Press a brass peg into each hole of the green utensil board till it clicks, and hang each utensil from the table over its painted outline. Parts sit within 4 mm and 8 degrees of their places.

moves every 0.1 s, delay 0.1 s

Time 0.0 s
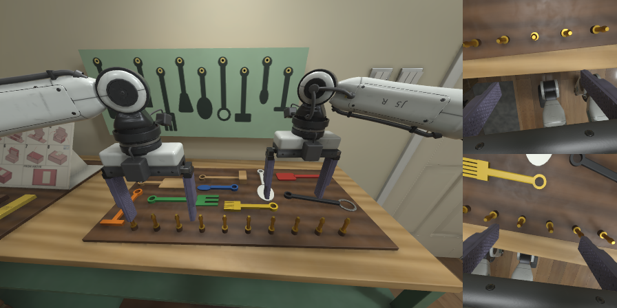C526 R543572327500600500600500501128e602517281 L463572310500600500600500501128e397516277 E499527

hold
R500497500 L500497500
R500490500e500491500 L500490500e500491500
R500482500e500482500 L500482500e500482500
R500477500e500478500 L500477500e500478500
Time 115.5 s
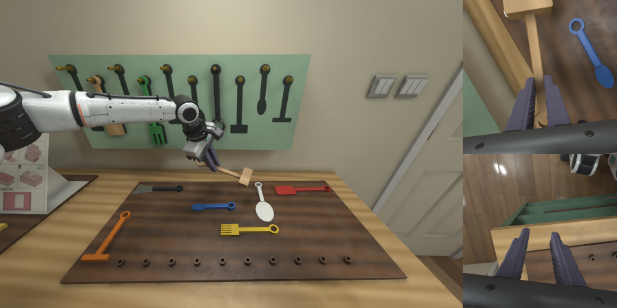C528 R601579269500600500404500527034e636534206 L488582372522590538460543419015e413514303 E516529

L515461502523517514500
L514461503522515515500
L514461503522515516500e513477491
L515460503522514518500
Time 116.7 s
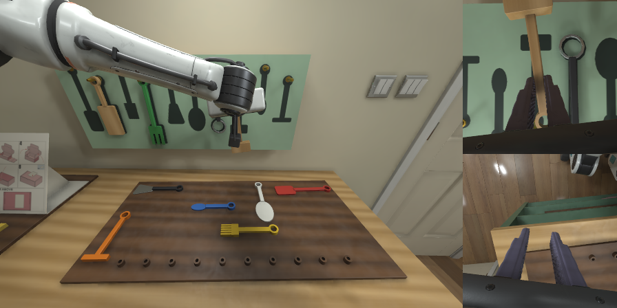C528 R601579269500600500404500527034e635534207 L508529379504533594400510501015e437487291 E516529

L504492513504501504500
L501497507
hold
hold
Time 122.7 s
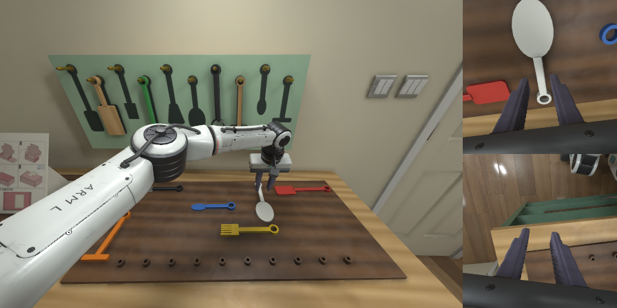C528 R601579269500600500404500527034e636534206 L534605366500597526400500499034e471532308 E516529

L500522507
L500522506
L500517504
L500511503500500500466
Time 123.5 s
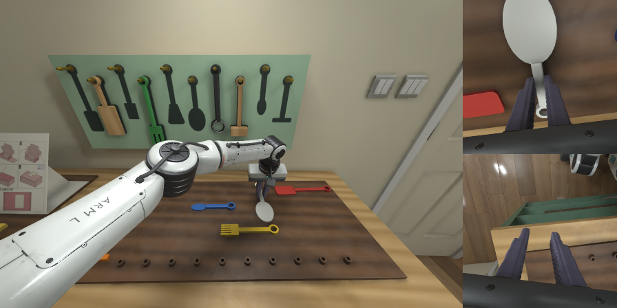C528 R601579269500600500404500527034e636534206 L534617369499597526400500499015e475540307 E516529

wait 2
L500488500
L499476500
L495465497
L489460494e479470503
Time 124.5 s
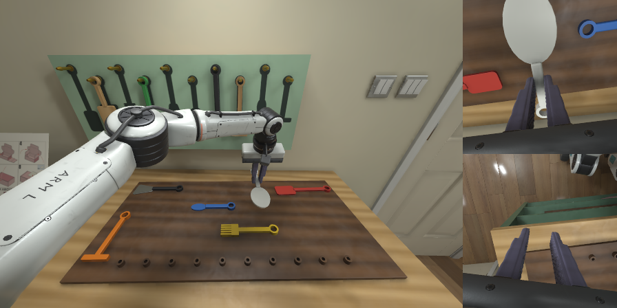C528 R601579269500600500404500527034e635534206 L525593366500596526400500499015e461523310 E516529

L467463494506500501500e461472494
L470467498512500501500e462474492
L475473501516500500500e465477490
L480476502518501500500
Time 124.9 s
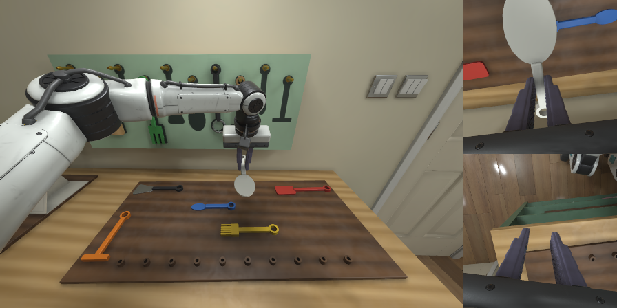C528 R601579269500600500404500528034e635534206 L511576363500593536400500500015e443511308 E516529

L481478503518501500500
L480477504518500500500
L480477504519500500500
L480476505519500500500
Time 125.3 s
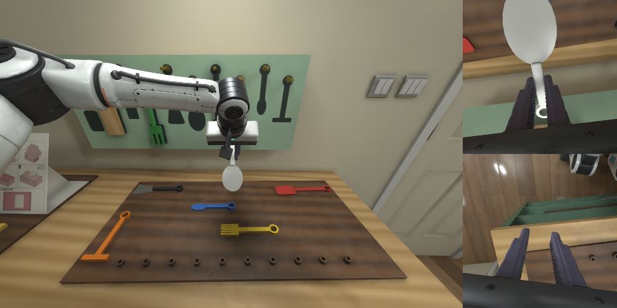C528 R601579269500600500404500528034e636534206 L501565365501577564400501501015e427502302 E516529

L480476506518500500500
L480476506518500501500
L479477506519500501500
L480476507519500500500e483497491
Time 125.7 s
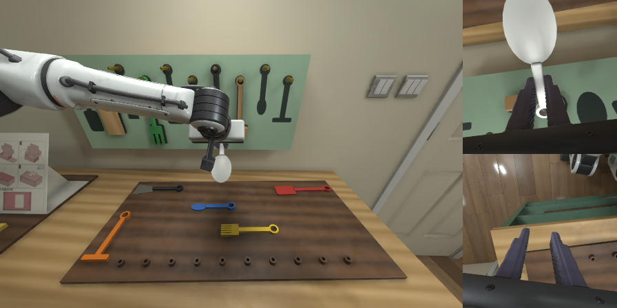C528 R601579269500600500404500527034e636534206 L493554367502555583400500502015e418501298 E516529

L480476507519500500500
L480476508519500500500
L480475509519500500500
L481475509519500500500e483513499
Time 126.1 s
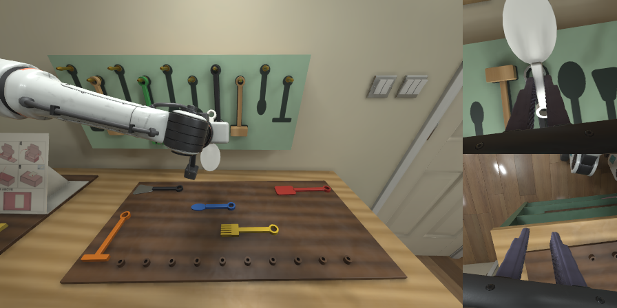C528 R601579269500600500404500527034e636534206 L483543371502529596400500503015e410502295 E516529

L481476509519500499500e483521502
L481477511519500499500e481526503
L481477513519500500500e483525502
L482477514519500500500e483525501
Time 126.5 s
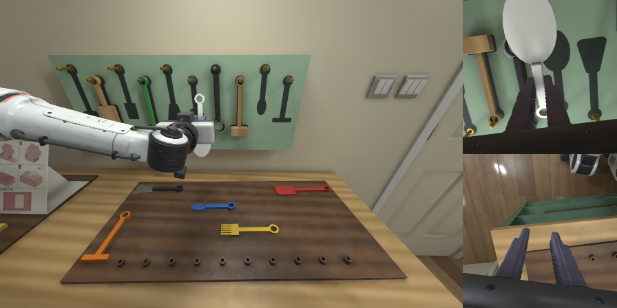C528 R601579269500600500404500527034e636534206 L475533375503501600400500503015e402512295 E516529

L483478517518500500500e486525501
L485480520516500500500
L490487518510500500500
L495494513504500500500e497507501
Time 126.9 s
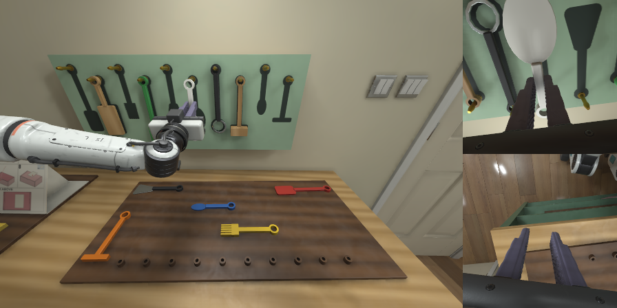C528 R601579269500600500404500527034e636534206 L469525382502478598400500502015e398519296 E516529

L498498507
L500499502501500500500
hold
hold
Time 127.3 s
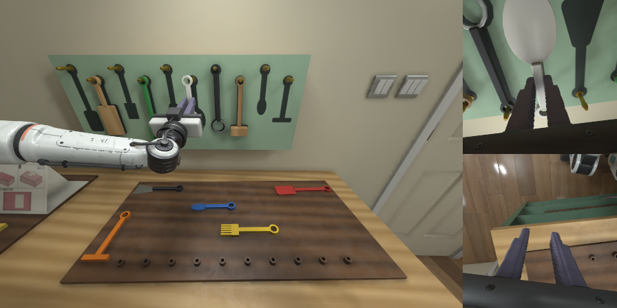C528 R601579269500600500404500527034e636534206 L467523386502474597400500502015e397521296 E516529

L501499511501500500500
L502499522
L502500525501500500500
L501501522
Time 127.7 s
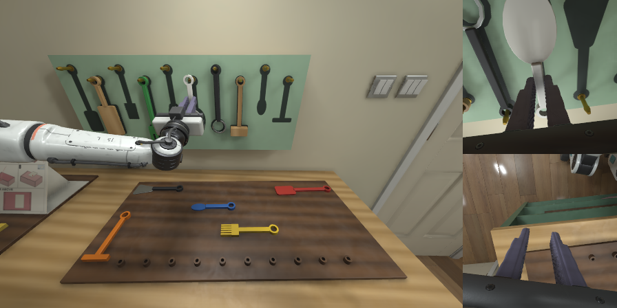C528 R601579269500600500404500527034e636534206 L468523390502473596400500502015e399521298 E516529

L500503516
L500504509
L500503504
hold
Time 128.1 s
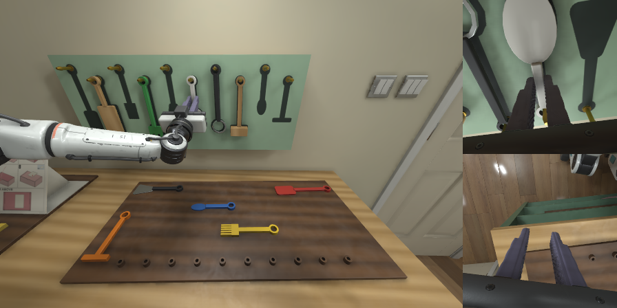C528 R601579269500600500404500527034e636534206 L468524398502472596400500502015e402522300 E516529

hold
hold
L500499500500500500519
hold
hold
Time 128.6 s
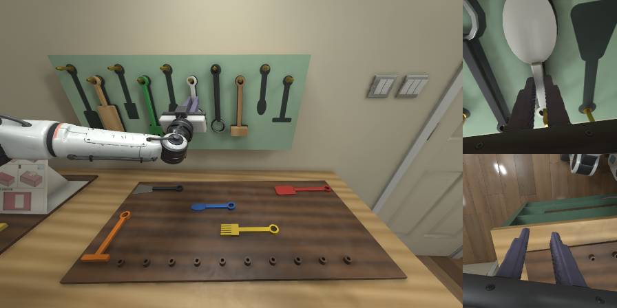C528 R601579269500600500404500528034e636534206 L468524398502472596400500502017e402522300 E516529

hold
hold
hold
L499501493
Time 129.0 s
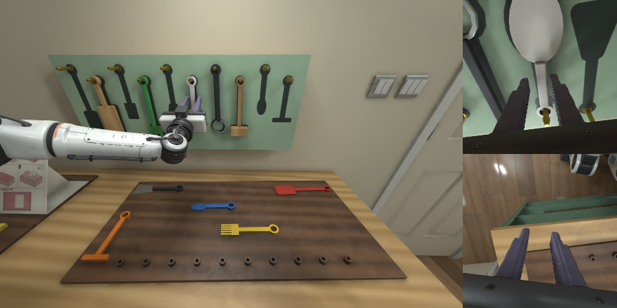C528 R601579269500600500404500527034e636534206 L468524398502472596400500502034e402522300 E516529

L499501480
L501507471496501496500e491498493
L505519468489502491500e493498494
L507529472483502486500e494500496
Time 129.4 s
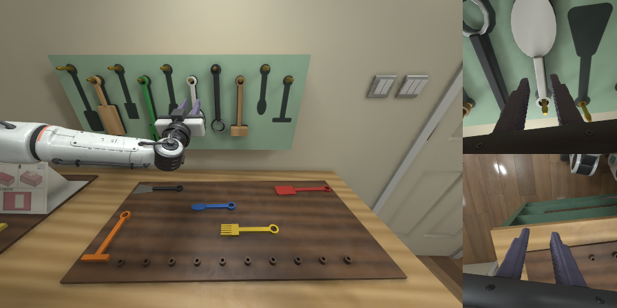C528 R601579269500600500404500528034e636534206 L469528387502480598400507504034e399522298 E516529

L507532480480502483500e496499497
L507533486478501481500
L508533487477499481500
L508533487476497481500
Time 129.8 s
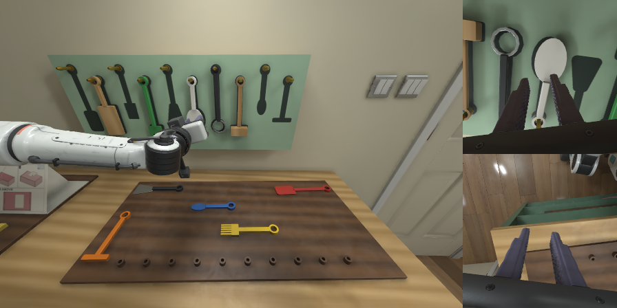C528 R601579269500600500404500527034e636534206 L471541380502508600405531500034e398522297 E516529

L508533488477496482500
L508533488477494482500
L507534487477493483500
L507533487477491483500e508498505
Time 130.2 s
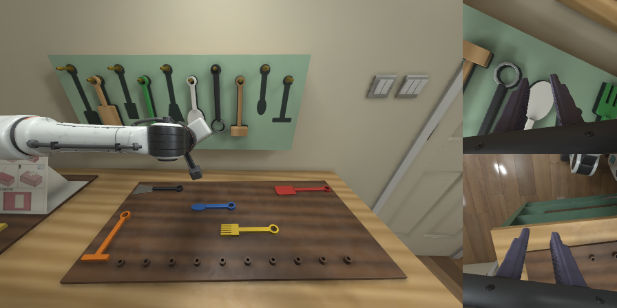C528 R601579269500600500404500527034e636534206 L475555374502541591418553478034e400522298 E516529

L507533487477490484500
L508532486477488485500
L508533486477487486500
L507532486477486488500
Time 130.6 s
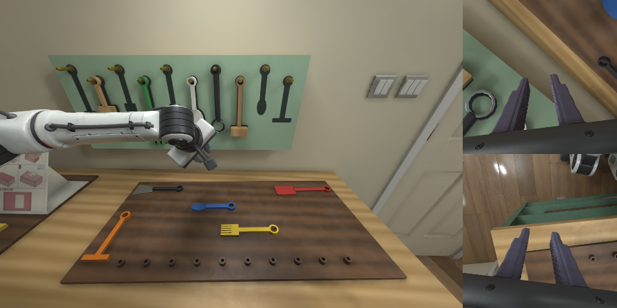C528 R601579269500600500404500527034e635535206 L479572368501573569441556442034e405523302 E516529

L507532486477485489500
L507531486477484490500
L507531486477483491500
L507530486478482493500e517507509
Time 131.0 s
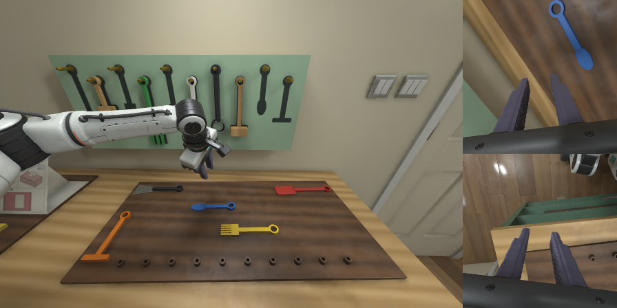C528 R601579269500600500404500527034e636535206 L482586361501592539467537413034e412527306 E516529

L506529486478482495500
L506530487479483496500
L506532488480483498500
L504528491485487499500
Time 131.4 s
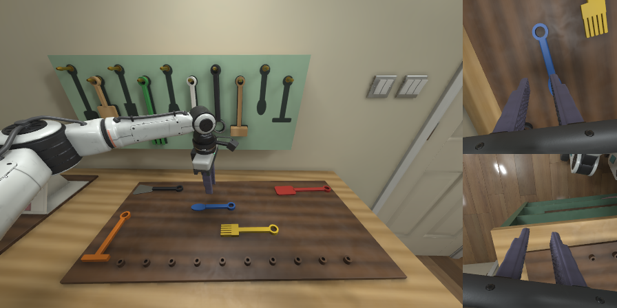C528 R601579269500600500404500528034e636535206 L484597356500599511491511401034e418530310 E516529

L502521495493494500500
L501512498498498500500
L501505500
L500501500
